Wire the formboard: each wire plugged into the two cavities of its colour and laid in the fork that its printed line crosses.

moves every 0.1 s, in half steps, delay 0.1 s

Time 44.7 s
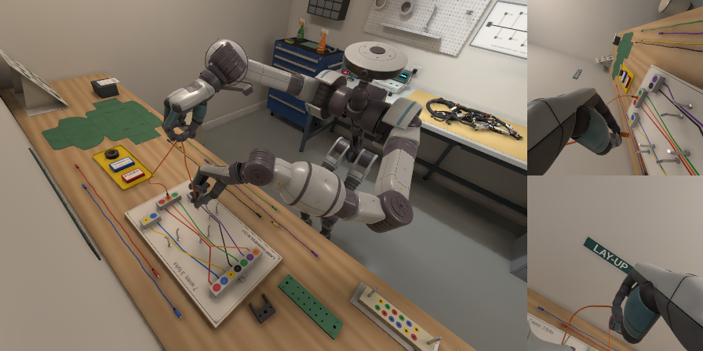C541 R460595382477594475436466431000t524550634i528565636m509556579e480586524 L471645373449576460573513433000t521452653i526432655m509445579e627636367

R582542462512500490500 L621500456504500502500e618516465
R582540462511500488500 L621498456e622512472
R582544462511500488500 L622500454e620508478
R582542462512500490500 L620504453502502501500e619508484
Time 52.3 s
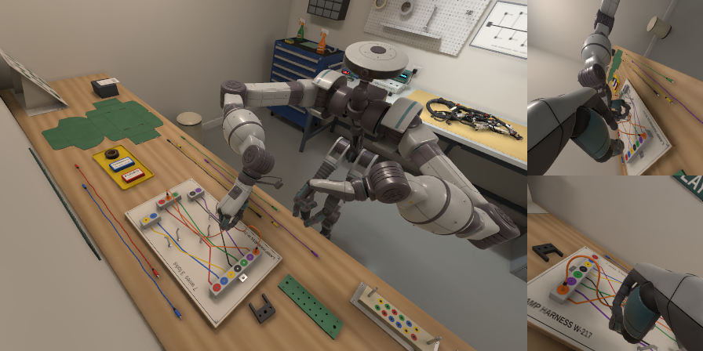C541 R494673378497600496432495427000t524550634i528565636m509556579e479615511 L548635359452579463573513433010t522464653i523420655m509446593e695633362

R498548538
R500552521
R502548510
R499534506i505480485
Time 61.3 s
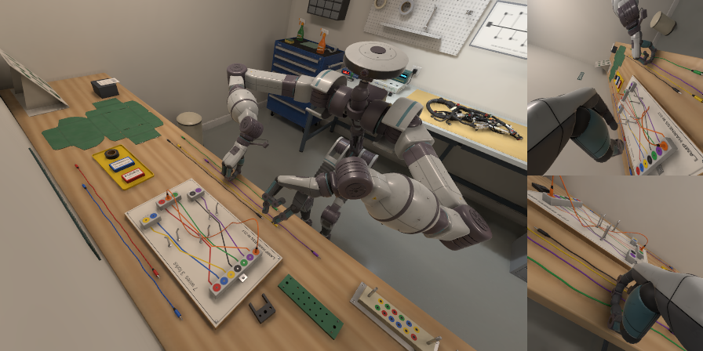C541 R487692456498600497432496427000t525550634i530565635m509554589e479622589 L525635360452579463573513433010t522464653i523420655m509446593e672634359

R500504500i503480486m500500496
Rt504522486i504480486m500500496
Rm500500496
Rm500500496
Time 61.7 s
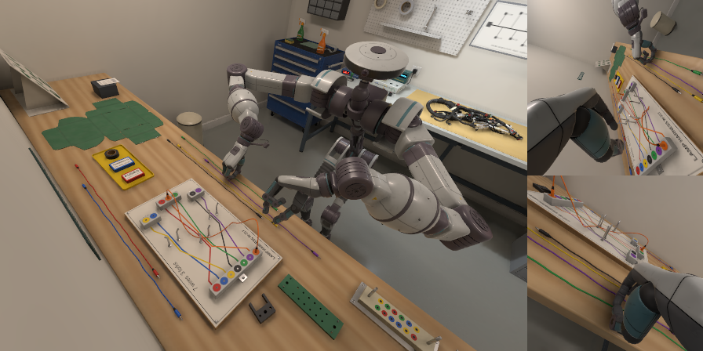C541 R487692456497600497432496427000t524550634i528565635m509554584e479622589 L525635360452579463573513433010t522464653i523420655m509446593e672634359

Rm500500496
R500494500
R497484501m500501498
R498464499m500501498
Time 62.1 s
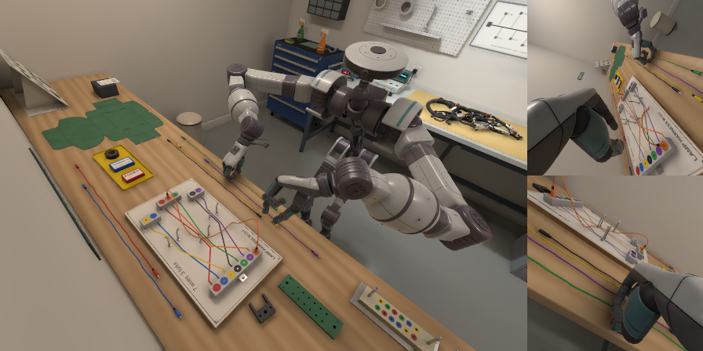C541 R487690456497600498432496427000t523550634i528565635m509555580e479622589 L525635360452580463573513433010t522464653i523420655m509446593e672634359

R503440499497500501500
R510416494496500503500
R516400488494500506500
R522386480491500509500e495466484
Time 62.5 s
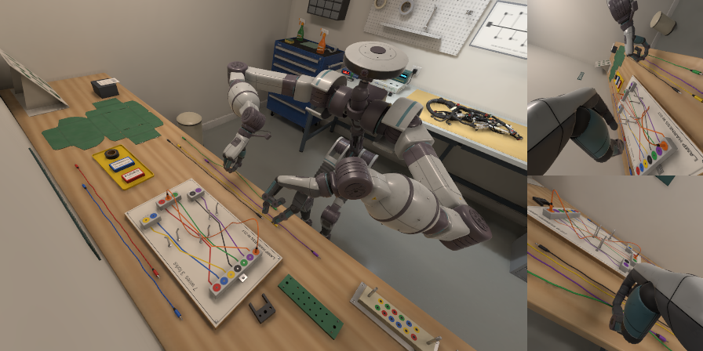C541 R489674455495600495432493427000t524550634i528564635m509555578e479618590 L525635360452579463573513433010t522464653i523420655m509446593e672634359

R527376476487500511500e494460481
R532370474487500511500e493456476
R532368474486500513500e493458467
R533368472486500513500e493456462
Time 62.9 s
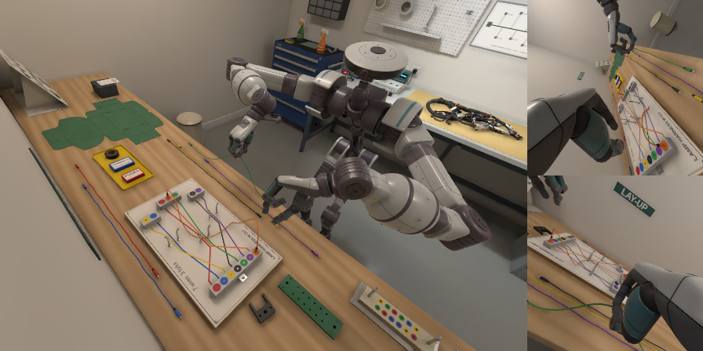C541 R494648449487598485433480429000t524550634i528564635m509555578e478609585 L525635360452579463573513433010t522464653i523420655m509446593e672633359

R533370472486500513500e493454458
R529368475486500513500e496452457
R525368479486500513500e499448463
R510368494487500511500e503454486
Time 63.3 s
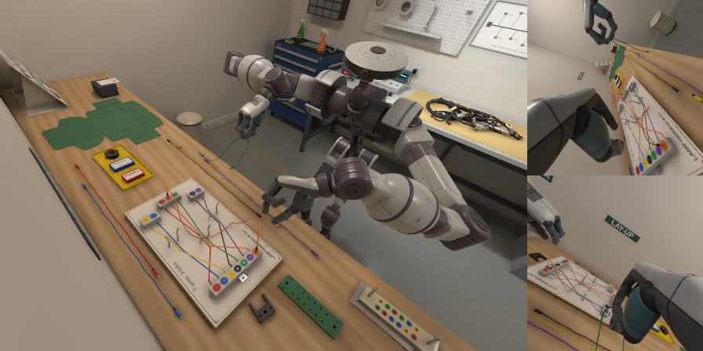C541 R500620444478594476435467431000t524550634i528564635m509555578e477600577 L525635360452580463573513433010t522464653i523420655m509446593e672634359

R484372517489500512500e510462519
R453394545491500509500
R425422569493500505500
R406450586496500503500
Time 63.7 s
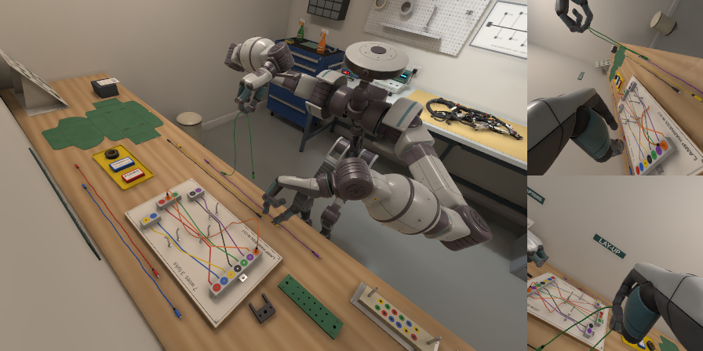C541 R492598451472591470438459434000t524550634i528564635m509555578e480596587 L525635360452579463573513433010t522464653i523420655m509446593e672634359

R399466591
R404476587
R414480576
R429482564e533516565
